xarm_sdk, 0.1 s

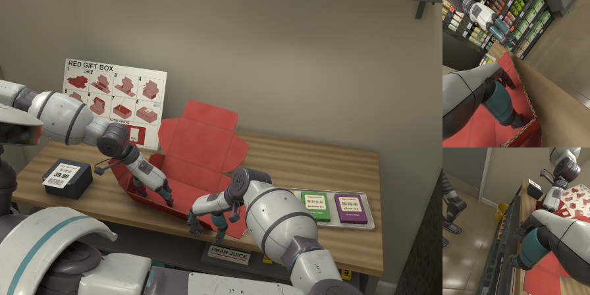R 567 -207 54, -1 0 -100, -3 100 0, 44, tips 21 26 153, 30 90 155, 6 91 154. L 652 35 23, 26 1 -97, -4 100 0, 53, tips 20 -7 153, 20 -107 154, 9 -54 93. Base. Camera -255 -677 1057, 72 38 -59, 48 -88 2
right.set_servo_cartesian([567.4, -207.5, 54.1, -179.9, -0.5, -178.2])
right.set_gripper_position(317)
right.move_thumb(21.0, 25.9, 153.1)
right.move_index(30.0, 90.4, 154.9)
right.move_middle(5.9, 90.8, 154.4)
left.set_servo_cartesian([652.2, 34.7, 22.5, 179.9, 15.1, -177.9])
left.set_gripper_position(379)
left.move_thumb(20.0, -7.3, 153.4)
left.move_index(20.5, -107.3, 154.2)
left.move_middle(8.7, -54.3, 92.6)
base.move(0.0, 0.0, 0.0)

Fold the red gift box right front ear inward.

right.set_servo_cartesian([568.0, -207.9, 52.8, -179.8, -0.6, -178.3])
right.set_gripper_position(316)
right.move_thumb(21.0, 25.7, 153.8)
right.move_index(29.9, 90.2, 155.1)
right.move_middle(5.9, 90.2, 154.4)
left.set_servo_cartesian([651.2, 35.3, 5.5, 179.7, 14.5, -178.1])
left.set_gripper_position(381)
left.move_thumb(21.3, -7.6, 153.6)
left.move_index(21.2, -108.7, 154.5)
left.move_middle(8.7, -54.9, 93.1)
base.move(-0.1, -0.1, 0.0)
